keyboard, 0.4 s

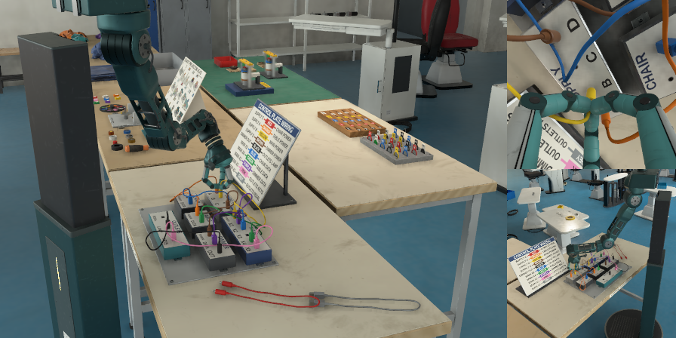R -115 844 1911, 3 100 1, -76 2 66, 1, tips 0 -9 138, 6 3 136, -9 5 137. Base. Camera 1744, 0 37 93, 100 0 0

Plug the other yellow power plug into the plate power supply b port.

> a1 j1
